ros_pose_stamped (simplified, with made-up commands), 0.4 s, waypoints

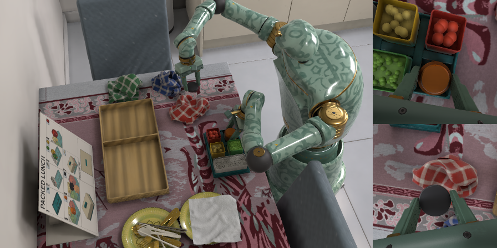R 545 -191 138, -7 26 -96, 96 27 0, 52. L 436 27 37, 38 -4 -93, -11 -99 0, 53. Base. Camera 910 1129 1629, -15 -59 -79, -96 26 -1
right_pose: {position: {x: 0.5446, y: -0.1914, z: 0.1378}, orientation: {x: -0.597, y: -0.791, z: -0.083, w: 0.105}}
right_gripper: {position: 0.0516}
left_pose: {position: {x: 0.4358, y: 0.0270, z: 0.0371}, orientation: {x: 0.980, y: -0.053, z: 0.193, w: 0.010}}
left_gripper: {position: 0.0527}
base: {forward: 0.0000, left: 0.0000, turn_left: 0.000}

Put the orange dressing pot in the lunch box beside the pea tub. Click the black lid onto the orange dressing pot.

right_pose: {position: {x: 0.5446, y: -0.1915, z: 0.1378}, orientation: {x: -0.597, y: -0.791, z: -0.083, w: 0.105}}
right_gripper: {position: 0.0455}
left_pose: {position: {x: 0.4357, y: 0.0268, z: 0.0366}, orientation: {x: 0.980, y: -0.053, z: 0.193, w: 0.010}}
left_gripper: {position: 0.0677}
base: {forward: -0.0002, left: -0.0002, turn_left: 0.000}
